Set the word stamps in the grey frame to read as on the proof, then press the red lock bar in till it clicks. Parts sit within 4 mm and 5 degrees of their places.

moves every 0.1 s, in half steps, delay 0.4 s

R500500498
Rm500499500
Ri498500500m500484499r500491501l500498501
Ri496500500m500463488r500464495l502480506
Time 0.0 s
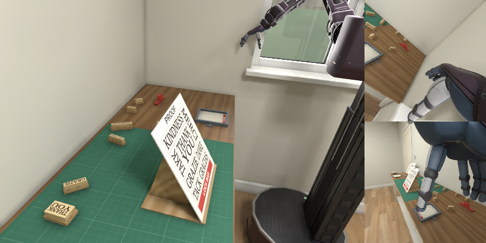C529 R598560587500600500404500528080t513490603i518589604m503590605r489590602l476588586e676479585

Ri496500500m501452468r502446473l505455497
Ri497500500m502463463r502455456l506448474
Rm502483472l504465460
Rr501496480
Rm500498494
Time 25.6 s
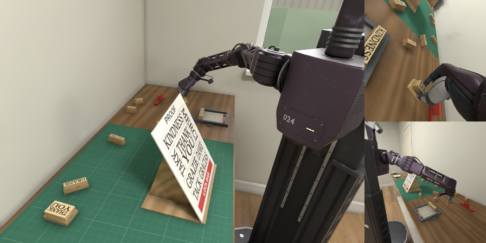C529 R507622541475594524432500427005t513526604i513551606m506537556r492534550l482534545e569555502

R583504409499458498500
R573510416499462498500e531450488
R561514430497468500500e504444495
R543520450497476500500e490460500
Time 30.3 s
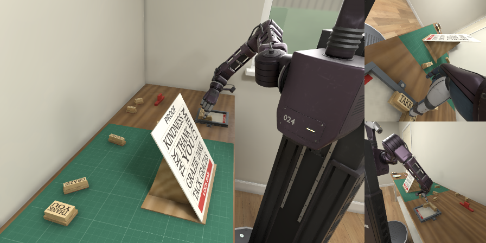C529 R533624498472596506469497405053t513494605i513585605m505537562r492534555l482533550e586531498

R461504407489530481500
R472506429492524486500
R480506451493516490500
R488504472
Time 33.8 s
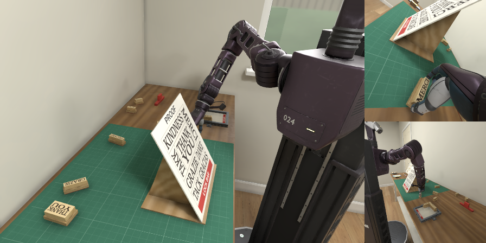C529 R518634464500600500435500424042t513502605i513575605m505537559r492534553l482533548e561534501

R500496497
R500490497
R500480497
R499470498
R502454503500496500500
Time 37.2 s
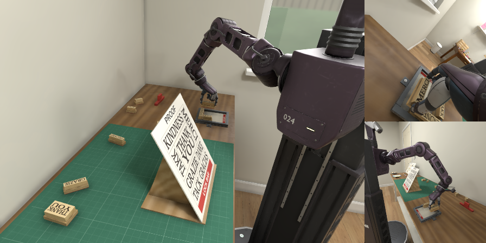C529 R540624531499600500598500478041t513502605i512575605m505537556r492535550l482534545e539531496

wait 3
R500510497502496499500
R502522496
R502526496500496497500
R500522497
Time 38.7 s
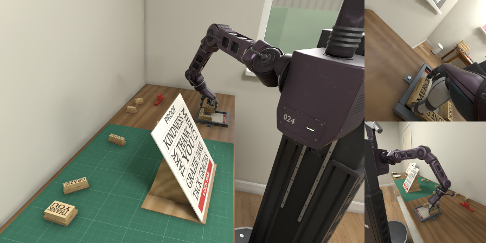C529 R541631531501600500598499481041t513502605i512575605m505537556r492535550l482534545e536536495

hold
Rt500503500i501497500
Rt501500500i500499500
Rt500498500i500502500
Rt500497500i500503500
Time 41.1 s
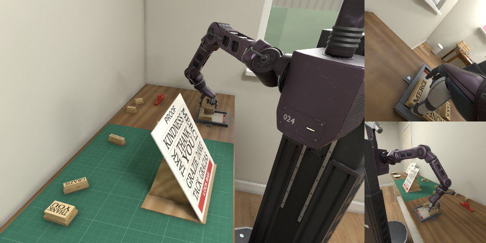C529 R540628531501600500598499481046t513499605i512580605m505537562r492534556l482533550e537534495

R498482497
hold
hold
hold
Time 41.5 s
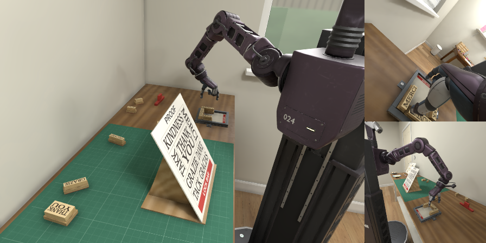C529 R540615531501600501598499481046t513499605i512580605m505537562r492534556l482533550e542524495

B500503505
R500498497 B501513518
B501527537
B502539553
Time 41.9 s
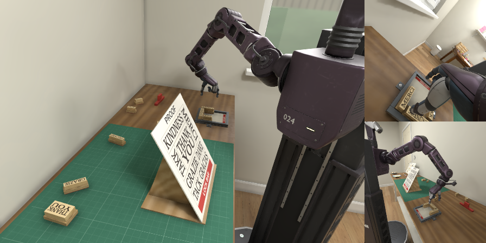C529 R540613531501600500598499481046t513499605i512580605m505537562r492534556l482533550e542522494

B501546562
B501547563
B501542557
B502531543
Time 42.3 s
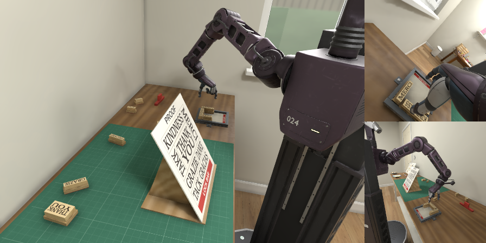C529 R536614525501600500599499486046t513499605i512580605m505537562r492534556l482533550e540522487

B501517524
B504504514
B513494519
B526488536
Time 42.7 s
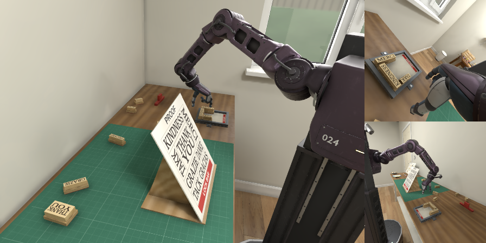C529 R526612494501600501600499503046t513499605i512580605m505537562r492534556l482533550e536522459

B536485553
B542484562
B543485563
B537487555
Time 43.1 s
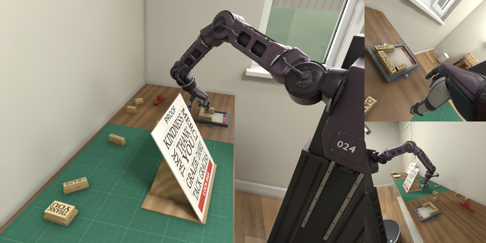C529 R520613486500600500600500509046t513499605i512580605m505537562r492534556l482533550e532523450

B528489541
B515494522
hold
hold
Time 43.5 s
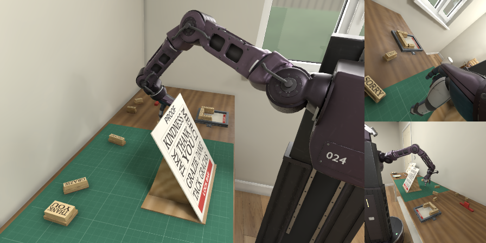C529 R488613459501600501597499525046t513499605i512580605m505537562r492534556l482533550e507522427

hold
hold
hold
hold
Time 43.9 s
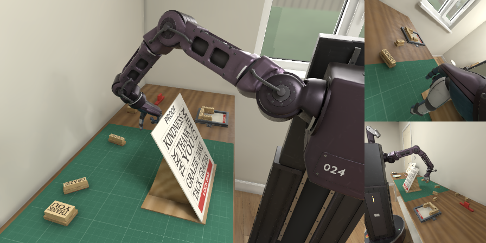C529 R475613444501600501594499533046t513499605i512580605m505537562r492534556l482533550e496522414

hold
hold
E489494
E465483
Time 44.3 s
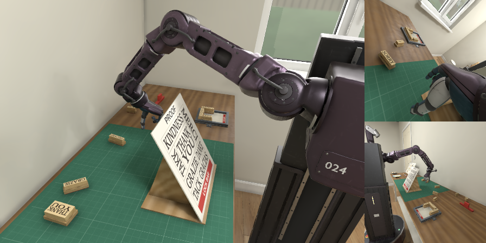C529 R476613445501600501595499533046t513499605i512580605m505537562r492534556l482533550e496522415

E440471
E428465
E440471
hold
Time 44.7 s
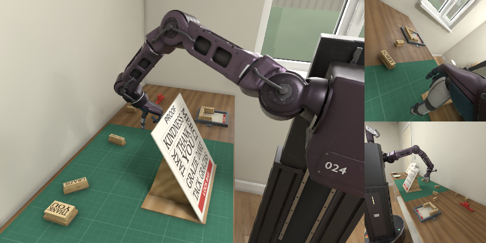C529 R476613445501600500595499533046t513499605i512580605m505537562r492534556l482533550e496522415

hold
hold
hold
hold
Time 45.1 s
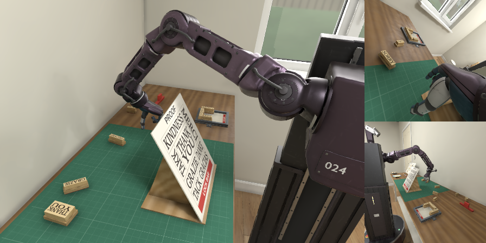C529 R476613445501600501595499533046t513499605i512580605m505537562r492534556l482533550e496522415

hold
R500498496500498500500t500499500
R495498487500492500500t500494500i501506500
R487500475500480500500
R471500453500462500500
R458500433500444500500
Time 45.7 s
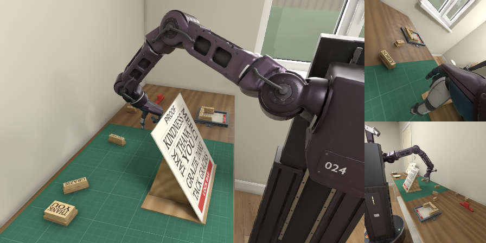C529 R476613445501600501595499533046t513499605i512580605m505537562r492534556l482533550e496522415

R449502415500430500500
R443504407501422502500
R439506404499418503500
R440508406498418501500
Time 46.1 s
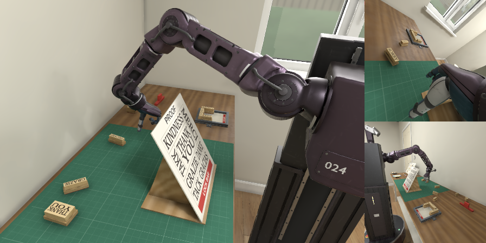C529 R473613441501600500589499545055t513494605i513586605m505537562r492534556l482533550e495521413

R440510406498420501500e483518486
R440510406500420500500e482526488
R439512404498418501500
R439512404498418501500
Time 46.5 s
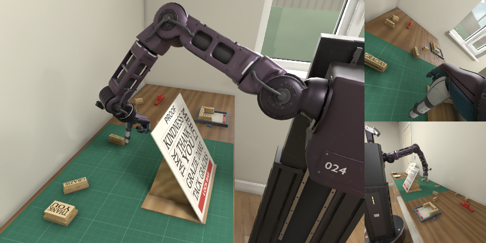C529 R461614424500600501556499583055t513493604i513586605m505537562r492534556l482533550e492519408

R440516406499418503500
R439518404499418503500
R440518406498418501500
R438518407500418500500
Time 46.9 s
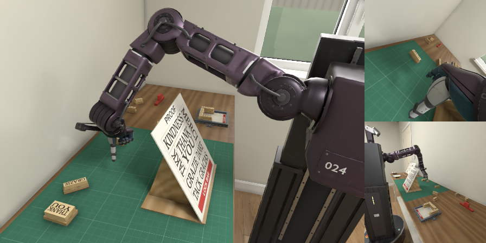C529 R449616406501600500504500600055t513493604i513586605m505537562r492534556l482533550e489523405

R438522407500416500500
R442522410499420503500
R448520418499428503500
R456516432498440501500
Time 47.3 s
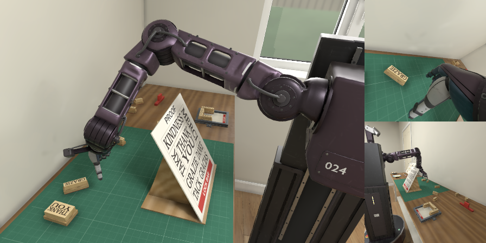C529 R437619387500600500451500587055t513493604i513586605m505537562r492534556l482533550e485530402

R469514452500456500500
R480510469498472501500
R492506486499486503500
hold
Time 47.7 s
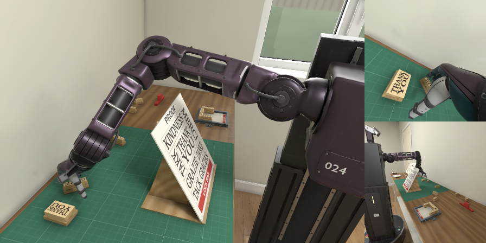C529 R425623370500600500413500550055t513493604i513586605m505537562r492534556l482533550e482539399

R503500501500500500500
hold
hold
hold
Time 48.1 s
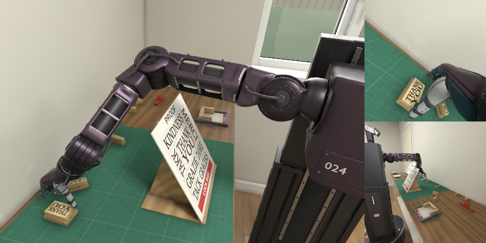C529 R421626363500600500404500529055t513493604i513586605m505537562r492534556l482533550e481544398

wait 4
R502512499
R501526497t500501500i500499500
R501534497t500506501i500494501m500500499r500500499l501500499
R501532497t500504500i500496500m500500501r500501500l501500500
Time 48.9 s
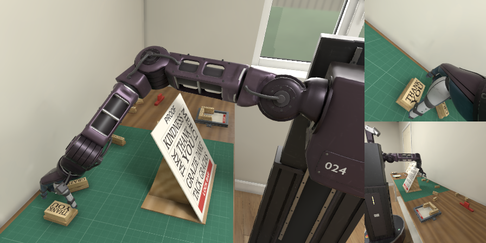C529 R421626363500600500404500529055t513493604i513586605m505537562r492534556l482533550e481544398

R502526499t500503501i500497501m500499500r500500499
R502520499t500505501i500495501m500500498r500500498l500500498
Rt499500500i500498500m499500500r500499500l500500499
Rt500504500i500494500m500500499r500500499l500500499
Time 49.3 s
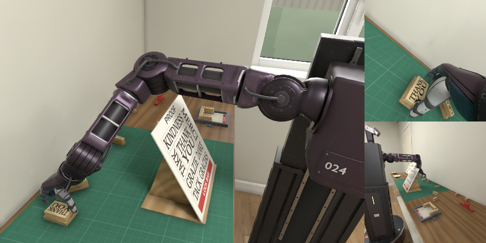C529 R420631363500600500404500529050t513497605i513582606m505537562r492534555l482533550e481547397

Rm500500498r500500498l500501498
Rt500500499i499498499m500500501r500501501l500500501
Rt500497499i500502499
Rt500502500i500497500m500500501r500500501l500500501
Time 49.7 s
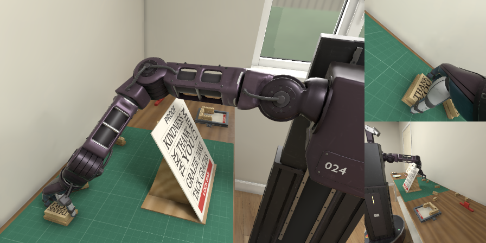C529 R420634363500600500404500529044t513500606i513578606m505537561r492533554l482533549e481550397

Rt500506500i500494500m500500497r500500498l500500498
Rm500500497
Rm500500497r500500498
Rt500506500i500494500m500500497r500500498l501500498
Rr500500498
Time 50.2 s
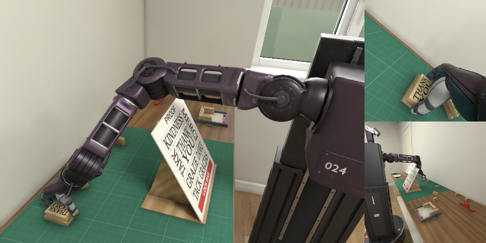C529 R420634363500600500404500529044t513499605i513577605m505536562r492534555l482533550e481550397

Rt500507500i500493500
Rm500501499r500501498l500501499
R502492499
R502486499
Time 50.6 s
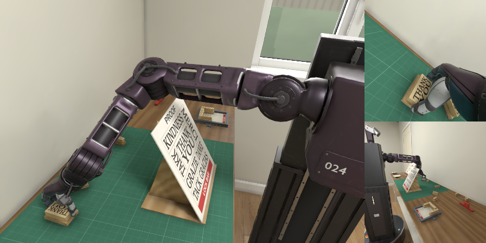C529 R420634363500600500404500529041t513501605i513575605m505537557r492534552l482533547e481550397

R502474499
R502460499
R502430499
R504404498
R504390498
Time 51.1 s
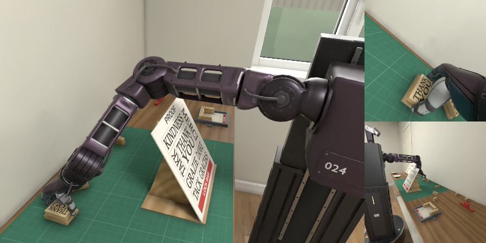C529 R420633363500600500404500529042t513501604i512574605m505537556r492535550l482534545e481549397

R504396498
R501432497e511466511
R501472497e505492507
Re502504504
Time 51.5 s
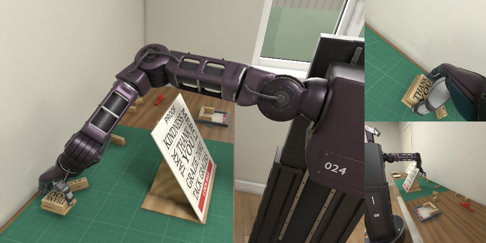C529 R420621363500600500404500529042t513501604i512574605m505537556r492535550l482534545e482540399

R502500499
hold
B498501496
B492503484
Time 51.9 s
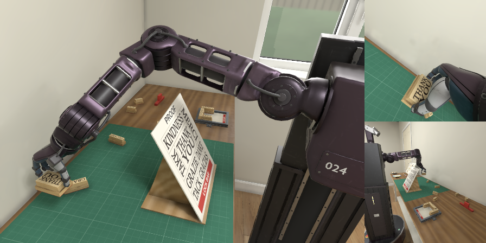C529 R421607362500600500404500529042t513501604i512574605m505537556r492535550l482534545e484532401

R503498501500498500500 B485506468
B477509451
Rt499507501i501494501 B471512439
B467514431
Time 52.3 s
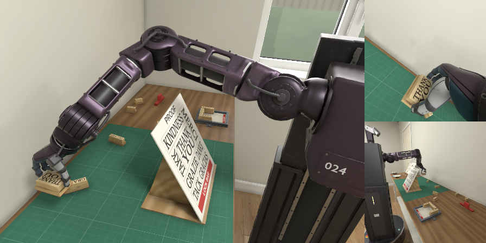C529 R421607363500600500404500529042t513501604i512574605m505537556r492535550l482534545e484532402

B466515428
B467515430
B471513439
B476510449
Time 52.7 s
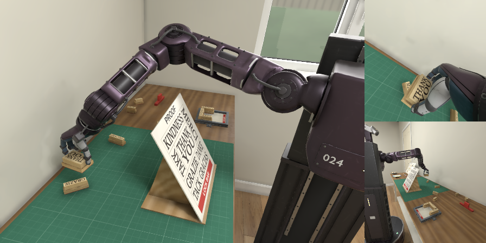C529 R429607390501600500408500540042t513501604i512574605m505537556r492535550l482534545e497532421

B484507465
B492503482
B498498489
B501490480
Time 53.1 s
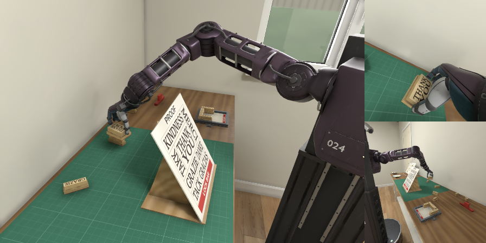C529 R450607431500600500418500557042t511502605i513575606m505537556r492535550l482534545e522532448

Rt501506500i500493500 B502481463
B502473447
B501468436
B501465429
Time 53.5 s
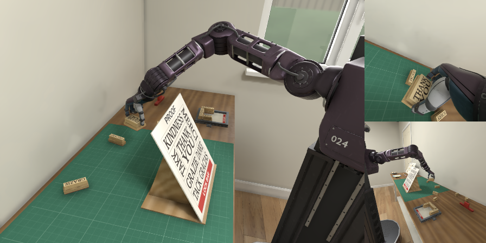C529 R458607445500600500422500563042t511502605i513575606m505537556r492535550l482534545e531532456

B501465428
B501466431
B501470439
B501477452
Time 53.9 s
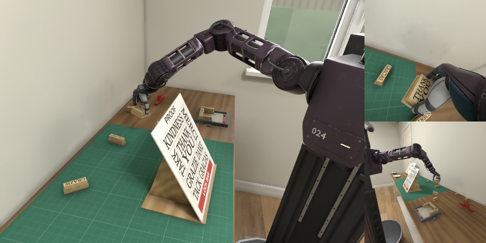C529 R462607473500600500432500573042t512501604i513574606m505537556r492535550l482534545e536532475

B501485468
Rt501507501i500494500
hold
hold
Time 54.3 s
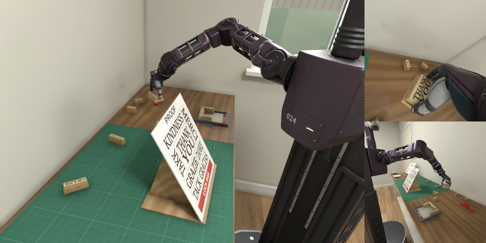C529 R474607513500600500447500585042t512501604i513574606m505537556r492535550l482534545e548532499

hold
hold
R500500500 E502501
E519505
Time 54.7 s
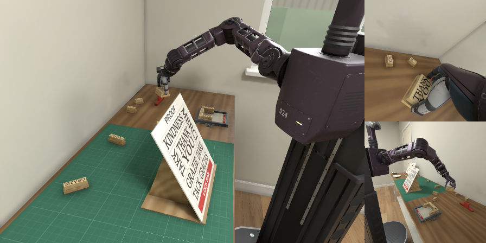C529 R479607523500600500452500588042t512501605i512574606m505537556r492535550l482534545e552532506

E548513
E579522
E598528
E596528
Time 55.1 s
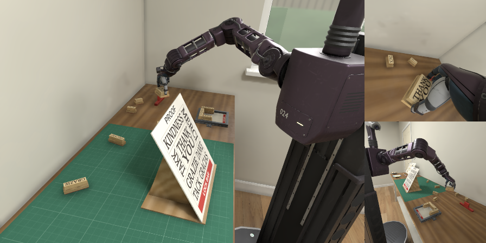C529 R479607523500600500452500587042t513501605i512574606m505537556r492535550l482534545e552532506

E573521
hold
hold
hold
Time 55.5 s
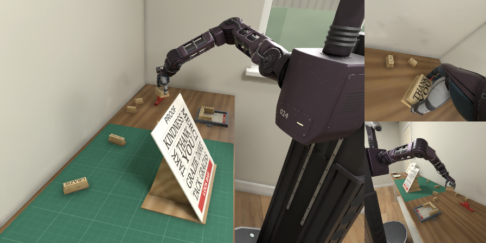C529 R479607523500600500452500587042t513501605i512574606m505537556r492535550l482534545e552532506

hold
hold
hold
R503498497
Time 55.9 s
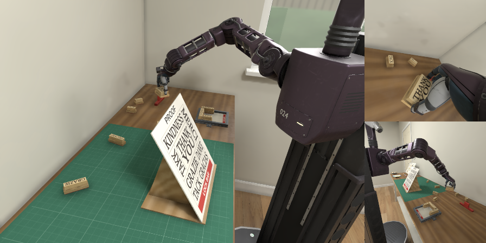C529 R479607523500600500452500587042t513501605i512574606m505537556r492535550l482534545e552532506

R513500497500504500500
R529502497500508500500
R556508493500516500500
R582512493500524500500
R603516492500530500500
R612518492500534500500
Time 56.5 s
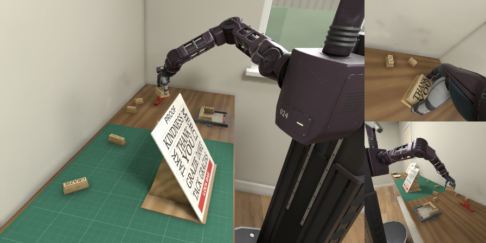C529 R480607523500600500452500588042t513501605i512574606m505537556r492535550l482534545e552531506

R615522490502536499500
R615526490500536497500
R616530492500536497500
R619532492499536498500
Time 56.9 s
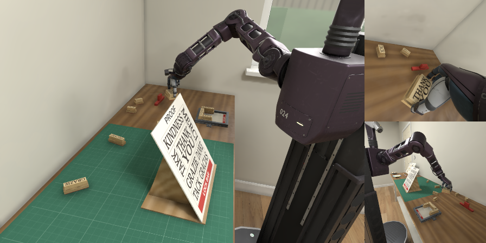C529 R494609522500600500465500594042t513501605i512574605m505537556r492535550l482534545e556523505

R618532490499536498500
R613530491499534498500
R601526491502532499500
R585520491502526499500e514506504
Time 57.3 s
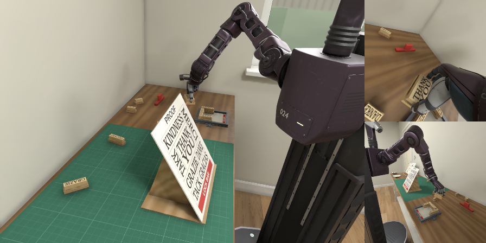C529 R516614520500600500488500599042t513501605i512574605m505537556r492535550l482534545e561518504

R561520492500518497500e509512505
R537520496499512498500
R519514498
hold
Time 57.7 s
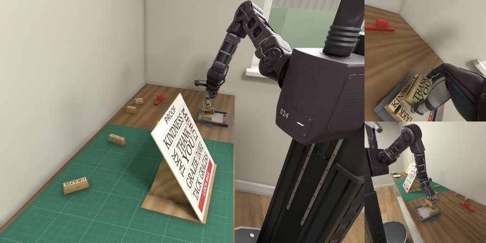C529 R539621519499600500512500599042t513501605i512574605m505537556r492535550l482534545e564517504

R500500497502500499500t499507500i501494500
hold
hold
R499498498
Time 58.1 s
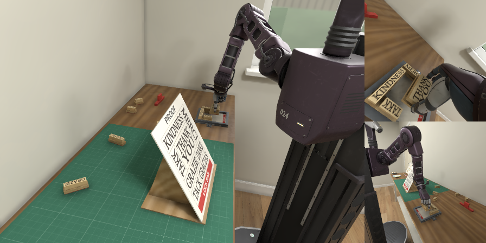C529 R548624518500600499521501598042t513501605i512574605m505537556r492535550l482534545e565519505

hold
R499500498
R498508494500500503500
R497518493501500504500
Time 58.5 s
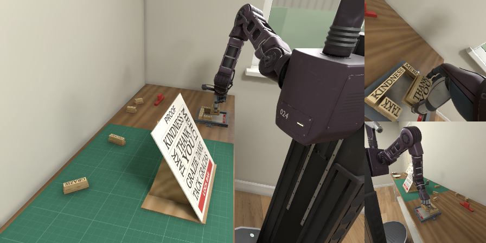C529 R548625518500600500521500598042t512502605i513575605m505537556r492535550l482534545e565519505

R498524494t501506500
R498522497
R499518498
R500514497
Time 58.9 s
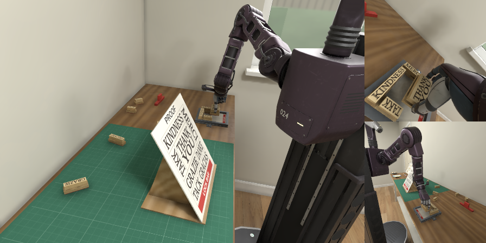C529 R547626518499600500521500598042t511502605i513575605m505537556r492535550l482534545e565519505

R500512497
R500512497
R499510498
R499506498
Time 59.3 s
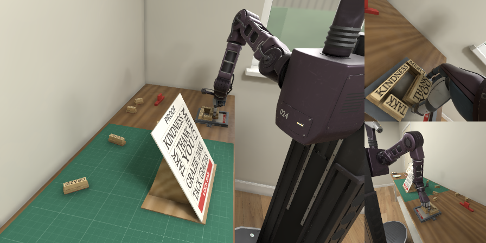C529 R547630518498600500521500598042t512502604i513575605m505537556r492535550l482534545e563524507

hold
R500500497t502507501i500494500
hold
hold
